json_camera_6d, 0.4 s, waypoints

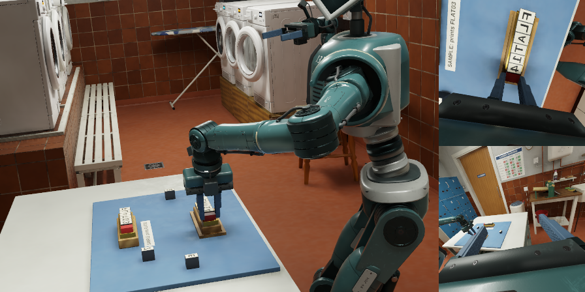R 183 -361 1986, -89 27 -37, -43 -21 88, 110. L -24 162 1458, 3 88 48, 98 -12 16, 27. Base. Camera 617, -8 -96 -27
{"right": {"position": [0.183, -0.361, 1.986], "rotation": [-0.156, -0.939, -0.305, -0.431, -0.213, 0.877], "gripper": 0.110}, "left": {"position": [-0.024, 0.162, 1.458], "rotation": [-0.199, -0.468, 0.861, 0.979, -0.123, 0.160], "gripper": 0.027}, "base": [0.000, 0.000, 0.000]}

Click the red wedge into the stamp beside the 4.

{"right": {"position": [0.181, -0.361, 1.985], "rotation": [-0.158, -0.939, -0.306, -0.431, -0.213, 0.877], "gripper": 0.110}, "left": {"position": [-0.022, 0.177, 1.461], "rotation": [-0.200, -0.464, 0.863, 0.979, -0.126, 0.159], "gripper": 0.001}, "base": [0.000, 0.000, 0.000]}
